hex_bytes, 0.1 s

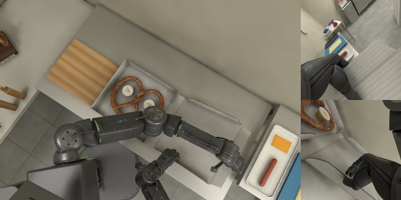R 101 1036 -54, 43 89 -12, 49 -13 86, 9, tips 14 23 104, 18 44 106, 5 45 104, -12 45 101, -23 45 92. L 345 999 -84, -6 100 4, -83 -7 55, 39, tips 4 13 101, 18 -39 103, 4 -38 102, -9 -36 98, -19 -41 89. Base. Camera 1153, 0 98 20, 100 0 0

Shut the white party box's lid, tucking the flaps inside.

7F47A276F7CD8227FEBFB80080080080782480780080080080D82580C80080080080080080080080080089D800800800800800800800800800800800800800800800800800800
